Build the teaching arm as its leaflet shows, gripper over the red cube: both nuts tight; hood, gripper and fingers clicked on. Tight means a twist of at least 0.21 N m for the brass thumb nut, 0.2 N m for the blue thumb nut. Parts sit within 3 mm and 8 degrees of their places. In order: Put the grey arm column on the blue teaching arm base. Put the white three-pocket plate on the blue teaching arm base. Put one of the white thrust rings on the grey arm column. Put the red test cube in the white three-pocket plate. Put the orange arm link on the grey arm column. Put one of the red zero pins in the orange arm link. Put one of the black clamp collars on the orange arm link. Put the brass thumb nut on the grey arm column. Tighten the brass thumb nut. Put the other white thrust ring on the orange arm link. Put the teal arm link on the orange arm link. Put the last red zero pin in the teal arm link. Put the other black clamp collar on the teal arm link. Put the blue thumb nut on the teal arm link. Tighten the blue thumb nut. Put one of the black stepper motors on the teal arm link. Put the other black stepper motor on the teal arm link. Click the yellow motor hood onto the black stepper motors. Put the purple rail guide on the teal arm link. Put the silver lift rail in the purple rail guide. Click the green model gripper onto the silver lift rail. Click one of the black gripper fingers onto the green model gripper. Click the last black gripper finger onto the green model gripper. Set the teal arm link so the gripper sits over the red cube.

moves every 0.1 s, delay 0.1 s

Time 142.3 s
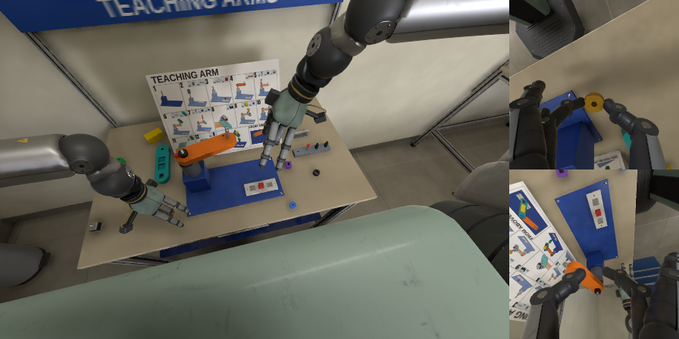C560 R508596331459591499503500400023t500478644i523601631m500519646r477602629e609514311 L424644296501600500404501529025t500522644i523421645m500479646r477423645e365543263

L512449517
L512446518499500499500e511464505
L513446520e514459505
L514449521499500499500e518459506
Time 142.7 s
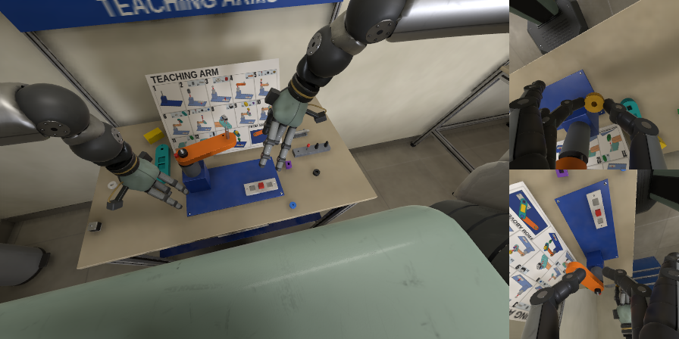C560 R508596331459591499503500400023t500478644i523601631m500519646r477602629e609514311 L429622304502600499404502529025t500522644i523421645m500479646r477423645e369529265

L516454525499500499500e521462508
L518459531500500499500e525469513
L520473534500500499500e526482521
L521486534e525491525
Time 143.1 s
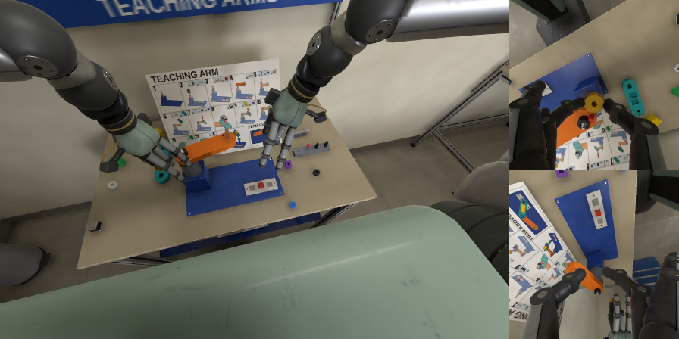C560 R508595331459591499503500400023t500478644i523601631m500519646r477602629e609514311 L436603316504600499404504528025t500522644i523421645m500479646r477423645e378512269

L519494530500500499500e523496524
L515498523
L511499516
L507499510
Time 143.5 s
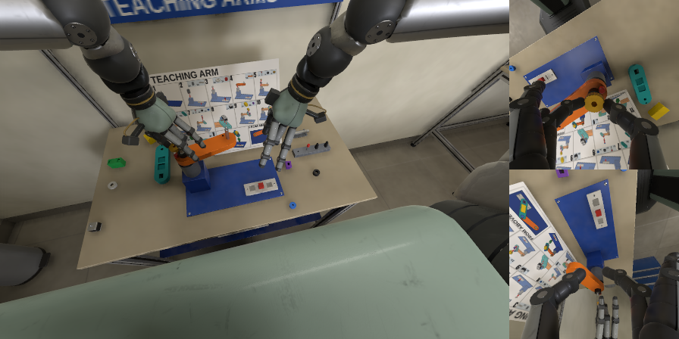C560 R508596331459591499503500400023t500478644i523601631m500519646r477602629e609514311 L444601328505600498404505528025t500522644i523421645m500479646r477423645e388510278

hold
L500500500
hold
hold
hold
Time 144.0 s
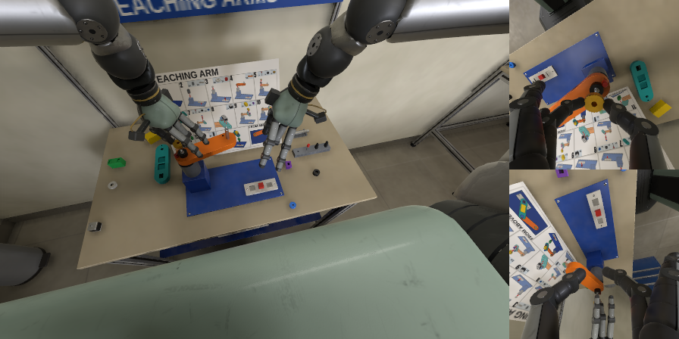C560 R508596331459591499503500400023t500478644i523601631m500519646r477602629e609514311 L445601331505600498404505528025t500522644i523421645m500479646r477423645e390510281

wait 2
L499502498502500501500
L499506497503500501500
L499508497502500501500
L498507497502500501500
